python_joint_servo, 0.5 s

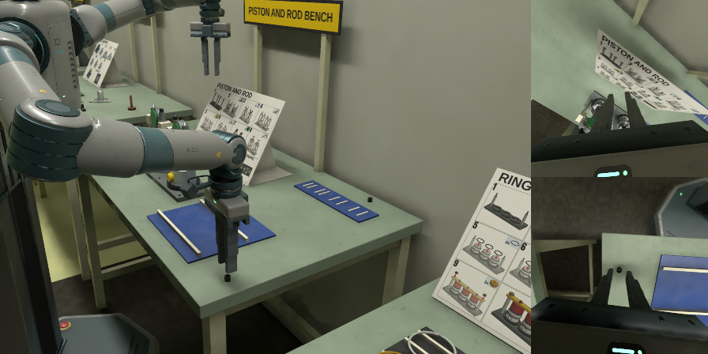R joints 72 64 -91 108 76 -75 23, 527 -399 48, 0 1 -100, -38 92 0, 30. L joints 115 66 -102 117 104 -95 123, 499 383 327, 0 -1 -100, 96 -29 0, 26. Torso joints 804. Base. Camera 515 -1264 604, 10 92 -38, 99 -10 1
right.servo_j([1.248, 1.120, -1.596, 1.887, 1.334, -1.310, 0.406])
right.gripper.move(0.030)
left.servo_j([2.007, 1.159, -1.782, 2.037, 1.811, -1.657, 2.149])
left.gripper.move(0.026)
torso.move(0.804)
base.move(0.000, 0.000, 0.000)

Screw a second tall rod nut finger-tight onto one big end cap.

right.servo_j([1.199, 1.100, -1.606, 1.853, 1.297, -1.263, 0.421])
